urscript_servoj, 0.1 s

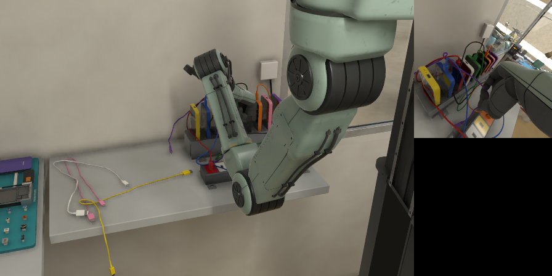R joints 70 26 105 -34 -107 58, 189 -586 985, 9 -13 -99, -79 -62 0, 0, tips 22 50 129, 25 62 130, 8 52 79, -14 49 71. Torso joints 645. Camera 285 672 1612, -2 -88 -47, -100 2 -1
servoj([1.2171, 0.4605, 1.8290, -0.5960, -1.8638, 1.0128])
rq_move(255)
set_thumb([0.022, 0.050, 0.129])
set_index([0.025, 0.062, 0.130])
set_middle([0.008, 0.052, 0.079])
set_ring([-0.014, 0.049, 0.071])
set_torso([0.645])

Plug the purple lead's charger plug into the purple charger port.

servoj([1.2340, 0.4574, 1.9014, -0.5483, -1.8625, 0.9557])
set_thumb([0.029, 0.080, 0.106])
set_index([0.032, 0.034, 0.107])
set_middle([0.008, 0.053, 0.076])
set_ring([-0.014, 0.050, 0.068])
